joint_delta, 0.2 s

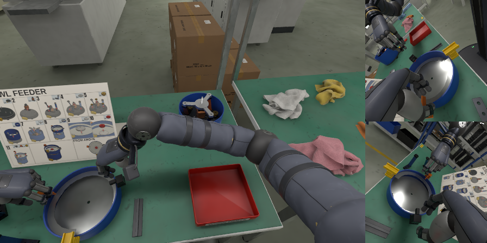R joints 58 7 -70 106 60 -74 2, 370 153 968, 0 0 -100, 7 100 0, 32, tips 15 23 124, 24 71 125, 6 71 126, -10 40 66, -22 39 59. L joints 45 98 -69 112 128 -57 -89, 329 394 926, 1 0 -100, -11 99 0, 24, tips 15 -27 124, 24 -66 125, 6 -67 125, -10 -40 66, -21 -39 60. Torso joints 728. Base. Head -6 48. Camera 128 -7 1438, 67 -8 -74, -11 -99 0

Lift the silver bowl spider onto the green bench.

R516567548511528487501511t500495500i500505500m500505500r500500500l500499500 L500500500500500500500501t500500500i500500500m500500500r500500500l500500500 B500500500 E500500
